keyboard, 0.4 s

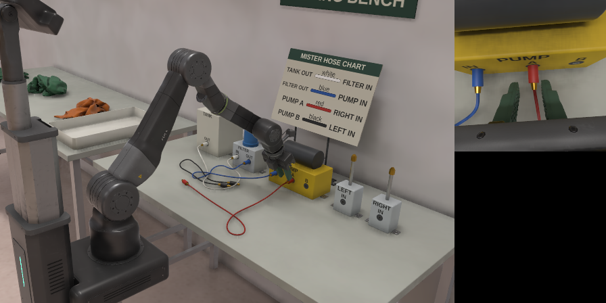R 237 700 1572, 37 86 35, 69 0 -73, 28. Base. Camera 774, 1 36 93, 100 -3 0

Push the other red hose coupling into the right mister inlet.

> a65 r20 s3 q14
